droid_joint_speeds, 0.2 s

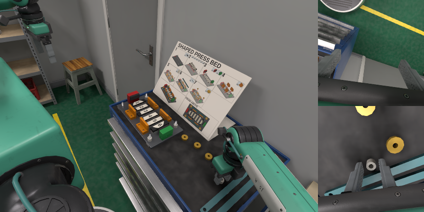R joints 89 68 -99 116 -95 82 -16, 499 -354 20, -1 0 -100, 90 -44 -1, 30. L joints 26 106 6 137 125 -100 47, 297 379 276, 0 0 -100, 0 100 0, 110. Torso joints 694. Base. Camera 108 -388 593, 58 50 -64, 69 -73 5

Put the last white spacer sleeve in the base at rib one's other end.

[-0.04, 0.00, -0.01, -0.01, -0.03, -0.04, 0.00, 0.73, 0.00, 0.00, 0.00, 0.00, 0.00, 0.00, 0.00, 0.00, 0.000, 0.000, 0.000, 0.00]
